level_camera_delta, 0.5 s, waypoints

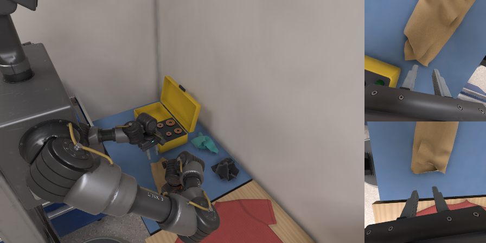R -1 975 659, 1 98 19, 72 -14 68, 33. L -120 984 896, 8 100 -2, -77 5 -64, 34. Base. Camera 1072, 2 65 76, 100 -3 0

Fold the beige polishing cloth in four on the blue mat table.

R467523518487471498500 L497518503504570503500 B500500500
